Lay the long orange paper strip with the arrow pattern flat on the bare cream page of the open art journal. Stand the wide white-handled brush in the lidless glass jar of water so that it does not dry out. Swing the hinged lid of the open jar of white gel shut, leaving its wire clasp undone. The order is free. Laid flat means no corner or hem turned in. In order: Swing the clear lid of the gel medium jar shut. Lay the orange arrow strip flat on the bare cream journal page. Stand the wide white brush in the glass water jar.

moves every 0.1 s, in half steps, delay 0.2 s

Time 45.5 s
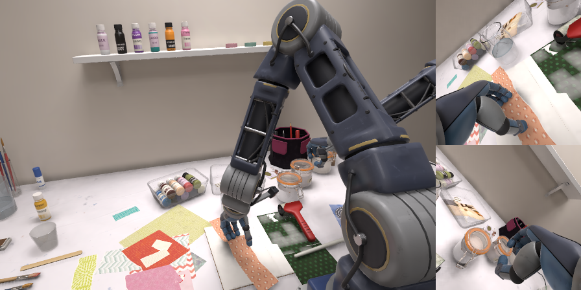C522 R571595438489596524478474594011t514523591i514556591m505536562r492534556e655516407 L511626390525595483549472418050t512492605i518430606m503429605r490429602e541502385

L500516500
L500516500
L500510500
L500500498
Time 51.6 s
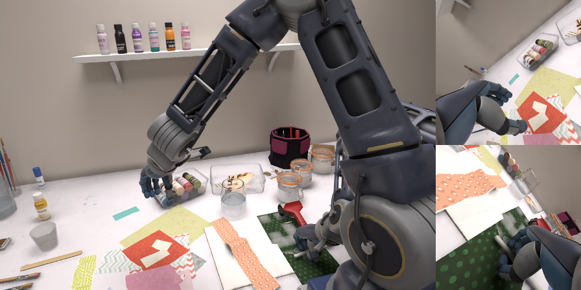C522 R552636383500600501463499593008t514525590i515555591m505536562r492534556e598549420 L461589388501600500569499427050t512492605i518430606m504429606r490429602e534485361

Ri500496500
Ri500496500
Rt500497500i500496500
R502502499t500496500i501496500
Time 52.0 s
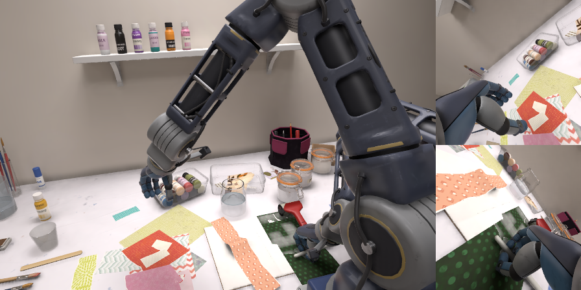C522 R552636384500600501463499593004t515528590i515552591m505536562r492534556e598549420 L461589388501600500569499427050t512492605i518430606m504429606r490429602e534485361

Ri501496500
Ri500496501
R501500496t500501500i499500500
Rt500505498i500497498m500500498r500500498
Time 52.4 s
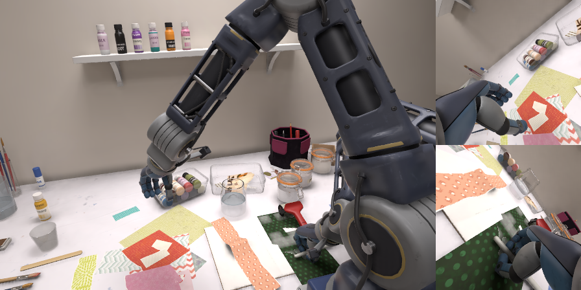C522 R552637384500600501463499593005t515524590i515548591m505536562r492534556e599549420 L461589388501600500569499427050t512492605i518430606m504429606r490429602e534485361

Rt500509497i501494497m500500497
Rr500500497
Rt501506498i501495498m500500497
Rt501506498i501495498m500500497r500500498
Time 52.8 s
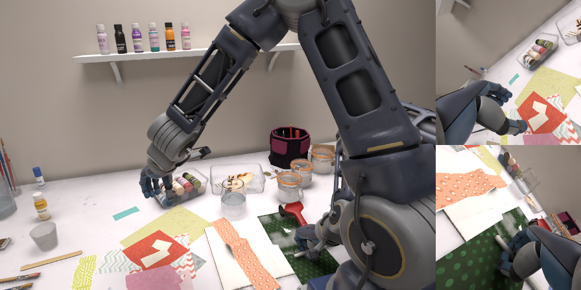C522 R552637384500600501463499593000t515530589i516546590m505536560r492534554e598549420 L461589388501600500569499427050t512492605i518430606m504429606r490429602e534485361

Ri501494498r500500498
Rm500500497r500500498
R500488498t500506498r500500498
R500468498t500507498i501493497m500500498r500500498
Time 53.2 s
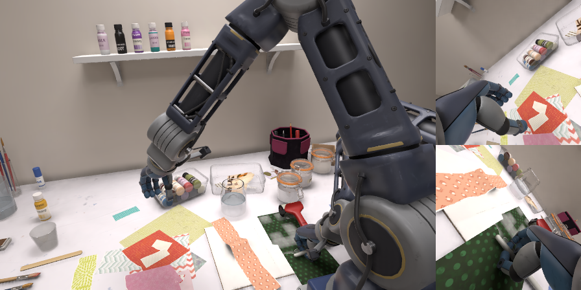C522 R552636383500600501463500593000t515530589i516546590m505537556r492534551e598549420 L461589388501600500569499427050t512492605i518430606m504429606r490429602e534485361

R492452498m500500498r500500498
R478442497
R459432499500500502500
R444422503t501507497m500501499r500501499
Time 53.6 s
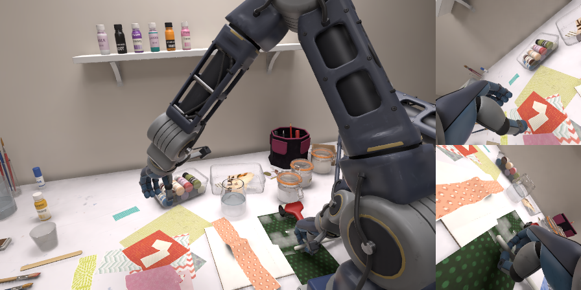C522 R549626383500600500463500593000t514530590i516546591m505537554r492534549e599541419 L461589388501600500569499427050t512492605i518430606m504429606r490429602e534485361

R440418519496500507500
R448418539495500513500e554454498
R456418555493500519500e573466503
R459418560491500521500r500501499e575472503
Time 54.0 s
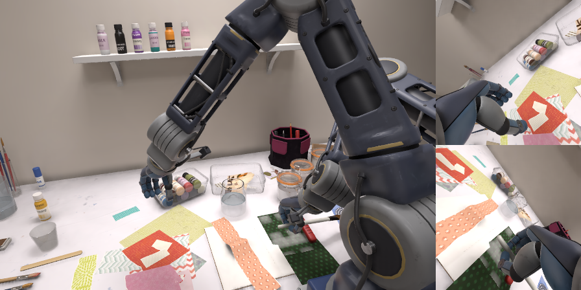C522 R537609389493600498463500593000t514530590i516546591m505538553r492535548e604529416 L461589388501600500569499427050t512492605i518430606m504429606r490429602e534485361

R461420563491500521500e569480502
R461422563493500523500
R457422560492500527500
R454422557489498528500
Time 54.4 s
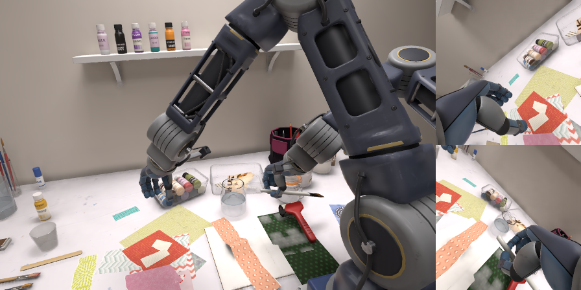C522 R527592403477597491463500593000t514530590i516546591m505538553r492536547e619524417 L461589388501600500569499427050t512492605i518430606m504429606r490429602e534485361

R455428553486498532500
R456434547486500534500e530534513
R457438543487500536500
R457442541487500536500
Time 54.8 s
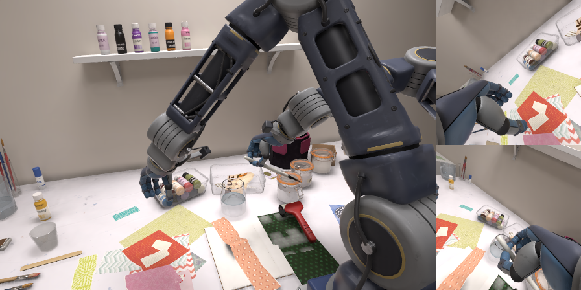C522 R517578412458589482462501593000t514530590i516546591m505538553r492536547e627527418 L461589388501600500569499427050t512492605i518430606m504429606r490429602e534485361

R461446536485500536500
R466452531485500536500
R473458527487500536500
R481464520488500534500
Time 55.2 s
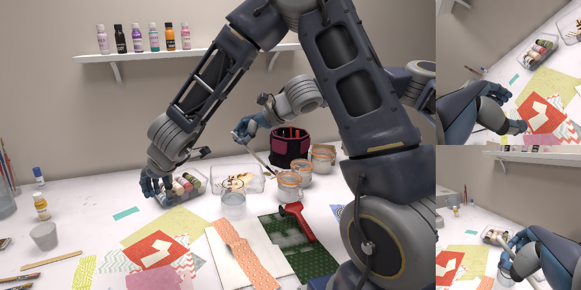C522 R507565421434570473462500593000t514530590i516546591m505538553r492536547e630536421 L461589388501600500569499427050t512492605i518430606m504429606r490429602e534485361

R487470513486500534500
R490476508485500536500
R492478506487500536500
R492476506487500536500
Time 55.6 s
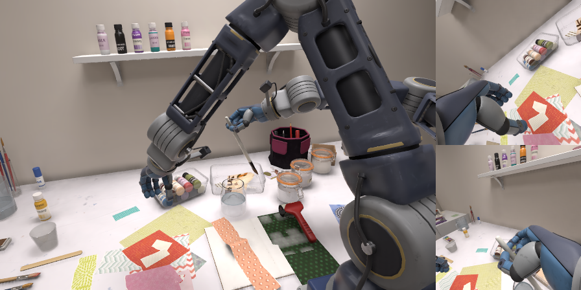C522 R504558424419548466462500592000t514530590i516546591m505538553r492536547e632547424 L461589388501600500569499427050t512492605i518430606m504429606r490429602e534485361

R494480507488500532500
R495484505490500524500
R498488501494500515500
hold
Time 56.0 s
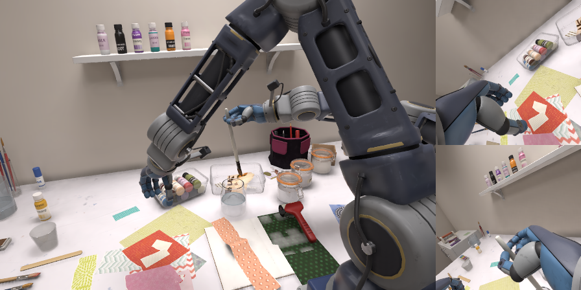C522 R502554426412529463462500592000t514530590i516546591m505538553r492536547e633562425 L461589388501600500569499427050t512492605i518430606m504429606r490429602e534485361

R500498498500500502500
hold
hold
R485512505498500500500
